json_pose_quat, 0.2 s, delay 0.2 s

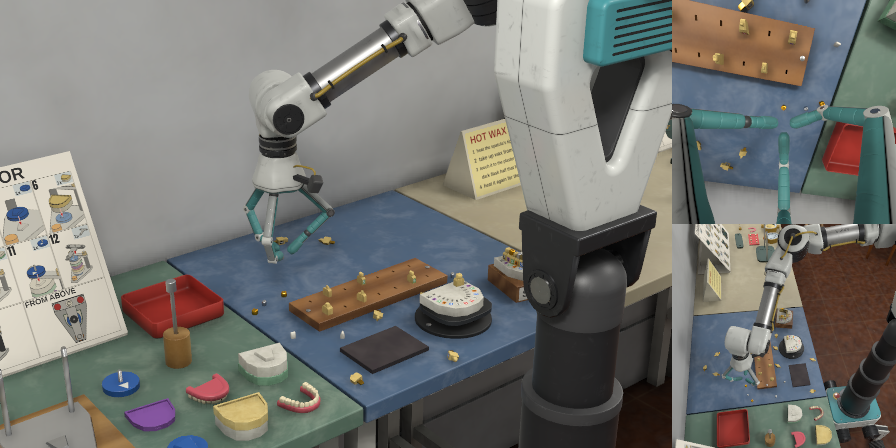R 612 32 56, 0 0 -100, 31 95 0, 17, tips 0 -15 166, 13 8 166, -12 7 167. Base. Camera -753 878 869, 74 -52 -42, -58 -82 -1
{"arm": {"position": [0.612, 0.032, 0.056], "rotation": [0.000, 0.159, 0.987, -0.002], "gripper": 0.017, "thumb": [0.000, -0.015, 0.166], "index": [0.013, 0.008, 0.166], "middle": [-0.012, 0.007, 0.167]}, "base": [0.000, 0.000, 0.000]}

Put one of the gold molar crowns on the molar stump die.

{"arm": {"position": [0.612, 0.033, 0.043], "gripper": 0.018, "thumb": [0.000, -0.015, 0.168], "index": [0.014, 0.008, 0.168], "middle": [-0.013, 0.008, 0.168]}}
